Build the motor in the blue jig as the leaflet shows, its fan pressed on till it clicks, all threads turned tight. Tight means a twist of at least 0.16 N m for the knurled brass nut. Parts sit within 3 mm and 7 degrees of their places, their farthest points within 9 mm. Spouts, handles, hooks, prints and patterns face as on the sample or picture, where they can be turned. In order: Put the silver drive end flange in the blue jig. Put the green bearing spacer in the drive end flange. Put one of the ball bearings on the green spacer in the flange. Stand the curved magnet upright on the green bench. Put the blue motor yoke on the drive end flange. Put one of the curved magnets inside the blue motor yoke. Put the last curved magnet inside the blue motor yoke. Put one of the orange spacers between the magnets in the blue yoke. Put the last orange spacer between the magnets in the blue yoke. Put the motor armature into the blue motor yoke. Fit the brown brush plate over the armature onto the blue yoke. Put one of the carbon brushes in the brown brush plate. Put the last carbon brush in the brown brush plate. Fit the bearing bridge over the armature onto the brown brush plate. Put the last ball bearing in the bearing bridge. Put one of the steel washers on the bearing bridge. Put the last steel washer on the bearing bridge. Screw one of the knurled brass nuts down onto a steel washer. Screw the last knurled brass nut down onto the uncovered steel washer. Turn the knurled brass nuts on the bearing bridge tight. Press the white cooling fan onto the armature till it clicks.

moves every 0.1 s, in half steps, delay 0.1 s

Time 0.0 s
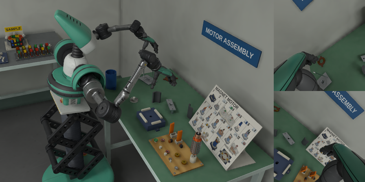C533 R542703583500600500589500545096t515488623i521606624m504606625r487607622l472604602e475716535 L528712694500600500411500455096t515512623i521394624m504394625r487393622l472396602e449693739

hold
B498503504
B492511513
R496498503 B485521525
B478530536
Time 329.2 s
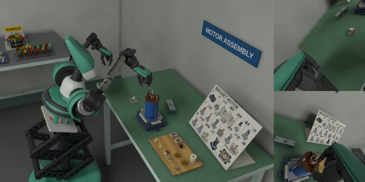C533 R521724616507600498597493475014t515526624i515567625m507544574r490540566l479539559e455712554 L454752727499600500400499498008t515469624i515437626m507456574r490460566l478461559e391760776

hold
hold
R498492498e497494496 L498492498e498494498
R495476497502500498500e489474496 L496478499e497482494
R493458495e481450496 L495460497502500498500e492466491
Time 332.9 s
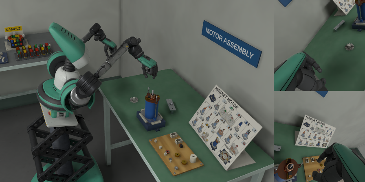C533 R527701600507600497596493473014t515526624i515567626m507544574r490540566l479539559e452681540 L463730712499600500400499500008t515469624i515437626m507456574r490460566l478461559e394737758

R540560464492482500500t500499500i500502500r500500501l500500501
R548574456490478500500m500500501r500500501
R552582451490476500500
R554584451488476500500
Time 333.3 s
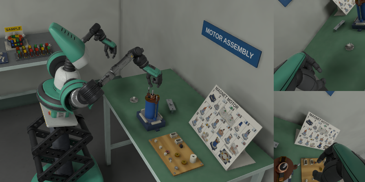C533 R535714592507599492599492485012t515528624i516566625m506544574r490540566l478539560e455690534 L463730712499600500400499500008t515469624i515437626m507456574r490460566l478461559e394737758

R552584453488478500500
R552582453490478500500
R554582453490476500500
R554582451488476500500
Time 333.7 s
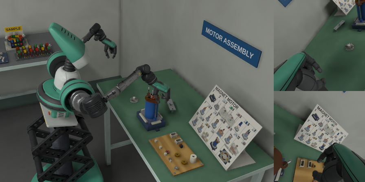C533 R547732580507599485600493503013t515527624i516567625m506544575r490540566l478539560e460704526 L463730712499600500400499500008t515469624i515437626m507456574r490460566l478461559e394737758

R552584451487476498500
R552584451489478498500
R554584451490478500500
R554582451488478500500
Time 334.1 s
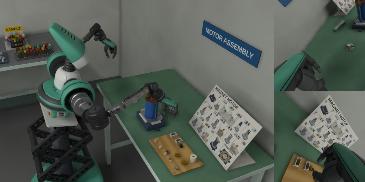C533 R558750569510597478598495521013t515527624i516567625m506544575r490540566l478539560e463718523 L463730712499600500400499500008t515469624i515437626m507456574r490460566l478461559e394737758

R554582451488478500500
R550576452489478498500
R543568457491482498500
R527552472494488499500
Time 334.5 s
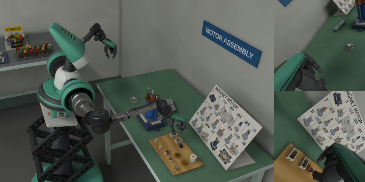C533 R569768558513595471593499538013t515527624i516567625m506544575r490540566l478539560e465722524 L463730712499600500400499500008t515469624i515437626m507456574r490460566l478461559e394737758

R514532487
R504514497
hold
hold
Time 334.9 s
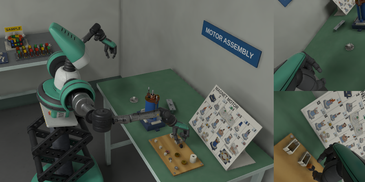C533 R573776554515594469590500543013t515527624i516567625m506544575r490540566l478539560e467722525 L463730712499600500400499500008t515469624i515437626m507456574r490460566l478461559e394737758

hold
R502508500
R502516498
R501522494
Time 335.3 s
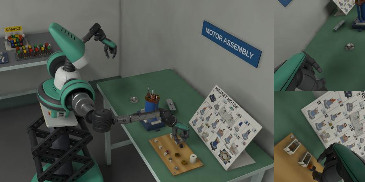C533 R573777554515594469590500543013t515527624i516567625m506544575r490540566l478539560e467722525 L463730712499600500400499500008t515469624i515437626m507456574r490460566l478461559e394737758

R501524494
R501520496
R500512500
R500504500
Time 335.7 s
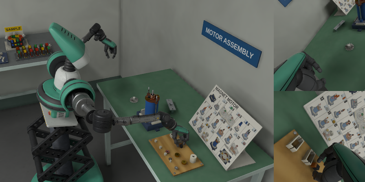C533 R574782553515594469590500543013t515527624i516567625m506544575r490540566l478539560e468723525 L463730712499600500400499500008t515469624i515437626m507456574r490460566l478461559e394737758

hold
R500500500
hold
hold
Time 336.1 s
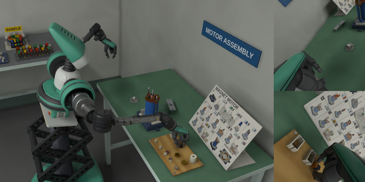C533 R574782553515594469590500543013t515527624i516567625m506544575r490540566l478539560e468723525 L463730712499600500400499500008t515469624i515437626m507456574r490460566l478461559e394737758

Rt500502500i499498500
Rt500504500i500496500
Rt500504500i500495500
Rt500504500i500495500
Rt500503500i500495500
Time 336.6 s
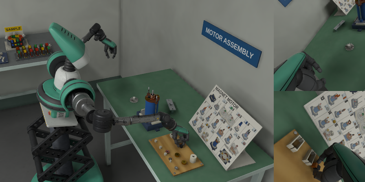C533 R574782553515594469590500543007t515531624i515562625m506544574r490540566l478539560e468722525 L463730712499600500400499500008t515469624i515437626m507456574r490460566l478461559e394737758

Rt500503500i501495500
Rt500503500i501495500
Rt500501500i500498500
Rt500503499i500496498m500500499r500500499l501500499
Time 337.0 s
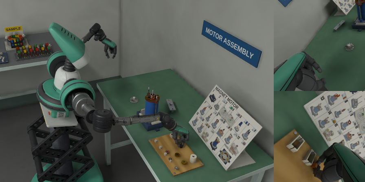C533 R574782553515594470590500543002t515533624i516558626m506544574r490540566l478539560e468722525 L463730712499600500400499500008t515469624i515437626m507456574r490460566l478461559e394737758

Rt500508498i501492497m500500497r500500497l501500498
Rt501511497i502489496l501500497
Rm500500497r500500497
Rt502511497m500500497r500500497l500500497
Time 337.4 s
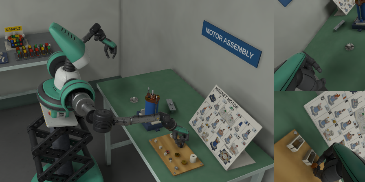C533 R574782553515594469590500543001t515534624i516557625m506544572r490540564l479539557e468723525 L463730712499600500400499500008t515469624i515437626m507456574r490460566l478461559e394737758

Rm500500497r500500497
Rm500500497r500500497l500500498
R500496500m500500497r500500497l501501498
R500488500
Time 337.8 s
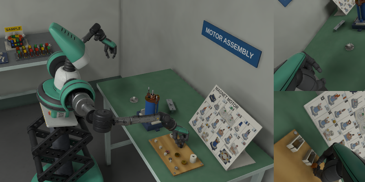C533 R574782553515594470590500543001t515534624i516557625m507544568r490540560l479540555e468723525 L463730712499600500400499500008t515469624i515437626m507456574r490460566l478461559e394737758

R500478500500502500500m500500497r500501497l500501498
R500470500498512500500
R500466500496524501500m500500497l500501498
R498470502496532499500
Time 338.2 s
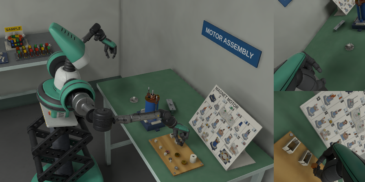C533 R574777553513594468593500537001t515534624i516557625m507544565r490541557l479541552e468721525 L463730712499600500400499500008t515469624i515437626m507456574r490460566l478461559e394737758

R495478505496536499500m500501498r499501499l500501499
R491484506496538501500
R487486509496538501500
R486486511496536501500r500502499
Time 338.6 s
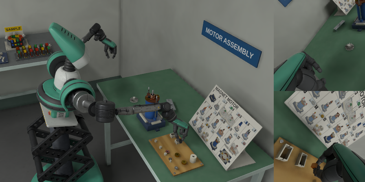C533 R572773554504593463599500511001t515534624i516557625m507545563r490542556l478542551e471712530 L463730712499600500400499500008t515469624i515437626m507456574r490460566l478461559e394737758

R484488511496536501500
R482488512498536500500
R482488514498536498500
R482490512496536501500
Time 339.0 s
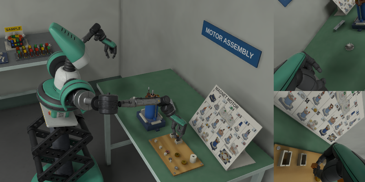C533 R568770557495592462599499484001t515534624i516557625m507545563r490543556l478542551e474705536 L463730712499600500400499500008t515469624i515437626m507456574r490460566l478461559e394737758

R484490511496536501500
R484490513496538501500
R482490514496538501500
R480490512496536501500
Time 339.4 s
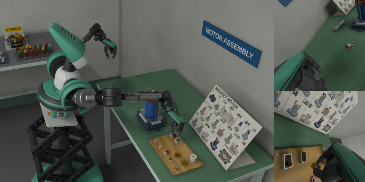C533 R564768560484591463591498458001t515534624i516557625m507545563r490543555l478542551e478700544 L463730712499600500400499500008t515469624i515437626m507456574r490460566l478461559e394737758

R482490512496536501500
R482490512496536501500
R482490512496536501500
R480490514496536501500
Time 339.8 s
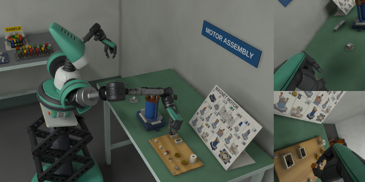C533 R560767563475591466576497435001t515534624i516557625m507545563r490543555l478542551e482698551 L463730712499600500400499500008t515469624i515437626m507456574r490460566l478461559e394737758

R482490512496536501500
R485492509496528499500
R489494506498520500500
R493498503500512500500
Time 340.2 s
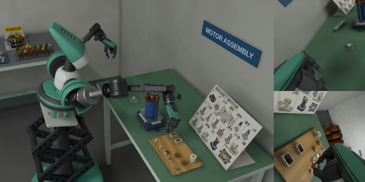C533 R556765566468590470559495420001t515534624i516557625m507545563r490543555l478542551e485697558 L463730712499600500400499500008t515469624i515437626m507456574r490460566l478461559e394737758

R498498500500504500500
hold
hold
hold
R498488500e498490500 L498488498e498490498
